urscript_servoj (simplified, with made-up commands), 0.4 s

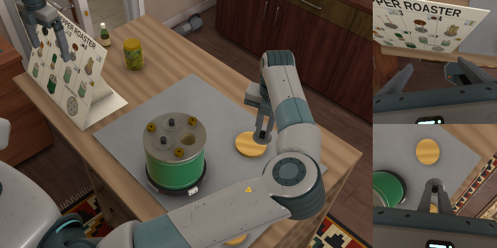R joints 121 45 -117 84 -69 89 26, 658 -362 212, 1 -1 -100, 14 -99 1, 16. L joints -28 136 37 101 129 -83 34, 542 358 298, 0 0 -100, 0 -100 0, 128. Torso joints 653. Base. Camera -57 -558 1056, 56 36 -75, 54 -84 -1
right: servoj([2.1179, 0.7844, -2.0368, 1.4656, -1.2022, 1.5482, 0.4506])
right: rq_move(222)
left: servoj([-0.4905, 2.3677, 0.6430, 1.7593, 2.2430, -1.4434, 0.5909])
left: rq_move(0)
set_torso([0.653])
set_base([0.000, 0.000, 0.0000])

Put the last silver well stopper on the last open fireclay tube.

right: servoj([2.2184, 0.7254, -1.9946, 1.7554, -1.1074, 1.5225, 0.8072])
right: rq_move(230)
left: servoj([-0.4907, 2.3670, 0.6426, 1.7605, 2.2420, -1.4420, 0.5914])
set_base([0.000, 0.000, -0.0004])
